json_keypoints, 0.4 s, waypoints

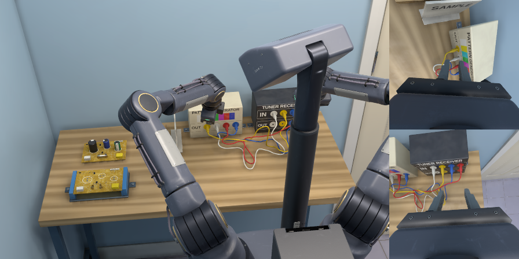R 588 -197 185, 52 0 -85, 0 -100 0, 50. L 640 125 141, 48 0 -88, 84 -28 46, 22. Base. Camera -735 232 1165, 79 -3 -61, -7 -100 -4
{"right": {"points": [525.3, -197.0, 287.5, 588.2, -162.0, 185.3, 588.1, -232.0, 185.2]}, "left": {"points": [581.8, 125.1, 246.2, 657.5, 119.0, 150.9, 622.3, 130.9, 131.4]}, "base": [0.0, 0.0, 0.000]}

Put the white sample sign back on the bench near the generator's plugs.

{"right": {"points": [523.1, -196.0, 289.7, 585.8, -160.8, 187.4, 585.7, -230.8, 187.3]}, "left": {"points": [585.2, 174.7, 254.2, 662.0, 185.1, 159.5, 624.4, 163.9, 138.8]}, "base": [-0.1, 0.0, 0.000]}
